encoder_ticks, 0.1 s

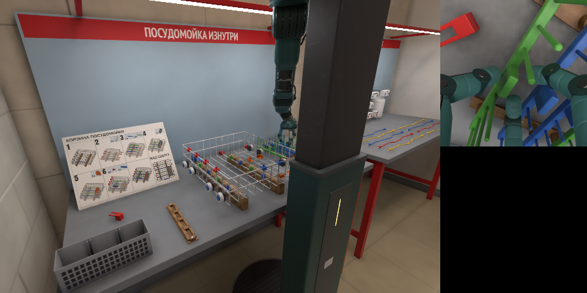R joints 45 33 45 -35 -52 -120, 406 -400 55, 0 0 -100, -1 100 0, 32, tips 0 -24 152, 21 12 152, -21 12 153. Torso joints 828. Base. Camera -478 595 505, 81 -47 -34, -51 -86 -4
2564,2422,2561,1655,1452,678,32,0,-24,152,21,12,152,-21,12,153,828,0,0,2048

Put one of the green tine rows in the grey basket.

2566,2422,2559,1654,1456,679,31,0,-24,152,21,12,152,-21,12,153,828,0,0,2048
